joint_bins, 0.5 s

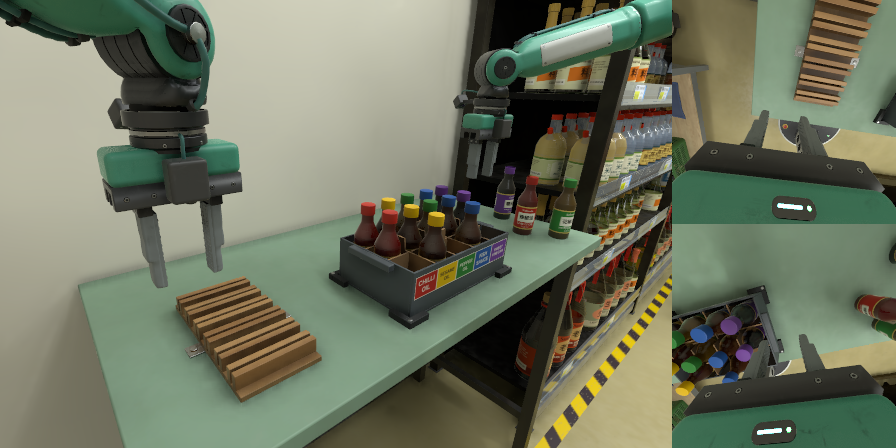R joints 63 59 -92 110 68 -71 54, 488 -307 187, 0 1 -100, 1 -100 -1, 44. L joints 72 72 -113 127 -121 63 -112, 367 340 182, 0 0 -100, 8 -100 0, 44. Torso joints 859. Base. Camera 7 407 353, 77 -53 -35, -56 -83 2

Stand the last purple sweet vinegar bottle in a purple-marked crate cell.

132 149 131 84 154 142 60 102 128 128 128 128 128 128 128 102 127 128 128 128
